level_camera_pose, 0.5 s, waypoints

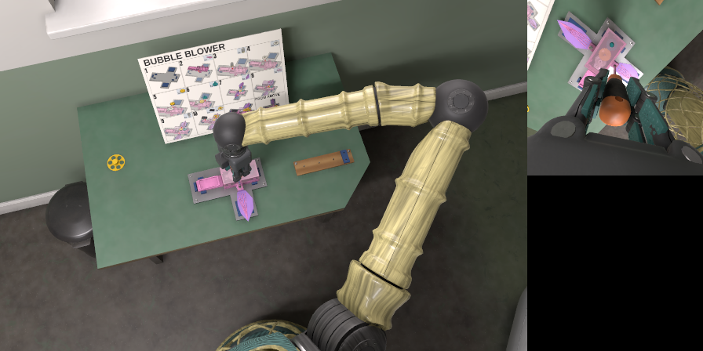R -77 1196 465, -1 100 0, 58 0 -82, 30. Base. Camera 2141, 0 94 35, 100 0 0
R481799366499600500558500418030 B500500500

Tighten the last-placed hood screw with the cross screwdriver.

R481798366500600500599500486020
